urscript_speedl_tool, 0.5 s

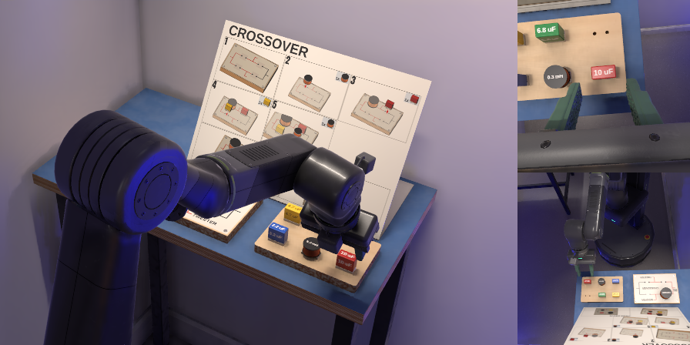R 180 843 900, 22 89 40, 87 0 -49, 48. Base. Camera 935, 3 61 79, 100 -5 0

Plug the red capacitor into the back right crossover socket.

speedl(in_tool([0.000, 0.002, 0.023, 0.01, 0.00, 0.00]), a=5)
rq_move(144)
set_base([0.000, 0.000, 0.000])
